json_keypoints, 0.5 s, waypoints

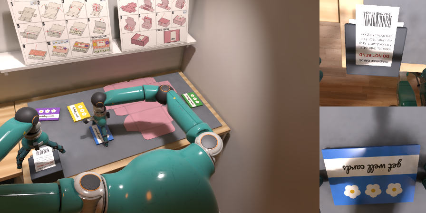R 512 75 20, 1 0 -100, 100 4 1, 126, tips 0 -81 142, 12 80 143, -12 80 143. L 371 355 144, -1 0 -100, 2 -100 0, 126, tips 0 82 142, 12 -81 142, -12 -81 142. Base. Camera -293 276 1024, 60 -40 -69, -44 -89 13
{"right": {"points": [510.2, 74.8, 139.9, 438.7, 72.4, 19.0, 584.7, 78.4, 20.8], "thumb": [0.0, -81.1, 141.6], "index": [11.5, 80.3, 142.9], "middle": [-11.5, 80.3, 142.9]}, "left": {"points": [371.4, 355.1, 263.8, 372.0, 282.5, 143.6, 369.6, 428.5, 144.1], "thumb": [0.0, 82.2, 141.7], "index": [11.5, -81.0, 142.4], "middle": [-11.5, -81.0, 142.5]}, "base": [0.0, 0.0, 0.000]}

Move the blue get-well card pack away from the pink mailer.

{"right": {"points": [509.7, 74.9, 138.8, 441.6, 72.6, 17.9, 581.2, 78.2, 19.8], "thumb": [0.0, -68.5, 146.0], "index": [11.5, 66.1, 147.0], "middle": [-11.5, 66.2, 146.9]}, "left": {"points": [371.6, 355.1, 263.7, 372.1, 282.5, 143.4, 369.8, 428.6, 143.9], "thumb": [0.0, 82.1, 141.8], "index": [11.5, -81.0, 142.3], "middle": [-11.5, -80.5, 142.5]}, "base": [-0.1, 0.0, 0.000]}
